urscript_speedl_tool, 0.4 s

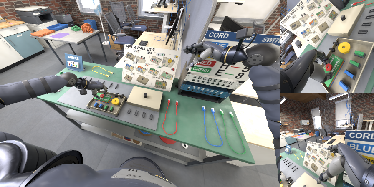R 225 229 422, -71 65 27, 9 -30 95, 96, tips 15 -12 123, 21 106 124, 4 106 125, -13 107 122, -28 104 102. L -269 504 417, 0 100 -1, -72 -1 -69, 32, tips 15 -23 124, 24 -70 125, 6 -70 125, -10 -42 64, -22 -39 58. Base. Camera 562, 0 76 65, 100 0 0

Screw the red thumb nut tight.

speedl(in_tool([0.000, 0.000, 0.000, 0.00, 0.00, 0.00]), a=5) # right
rq_move(0) # right
set_thumb([0.000, 0.000, 0.000]) # right
set_index([0.000, 0.000, 0.000]) # right
set_middle([0.000, 0.000, 0.000]) # right
set_ring([0.000, 0.000, 0.000]) # right
set_little([0.000, 0.000, 0.000]) # right
speedl(in_tool([0.001, -0.001, 0.000, 0.00, 0.00, -1.16]), a=5) # left
rq_move(171) # left
set_thumb([0.000, 0.000, 0.000]) # left
set_index([0.000, 0.000, 0.000]) # left
set_middle([0.000, 0.000, 0.000]) # left
set_ring([0.000, 0.005, 0.005]) # left
set_little([0.001, 0.000, 0.004]) # left
set_base([0.000, 0.000, 0.000])
